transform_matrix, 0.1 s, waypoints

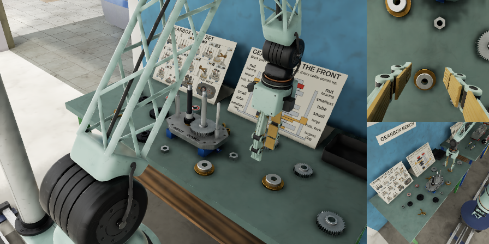R 651 8 124, -1 2 -100, 100 1 -1, 72. Camera -160 -394 798, 61 57 -55, 69 -73 0
matrix: -0.005 1.000 -0.006 0.651 1.000 0.005 0.019 0.008 0.019 -0.005 -1.000 0.124; gripper: 0.072

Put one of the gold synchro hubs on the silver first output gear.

matrix: 0.000 1.000 0.004 0.650 1.000 0.000 -0.002 -0.028 -0.002 0.004 -1.000 0.092
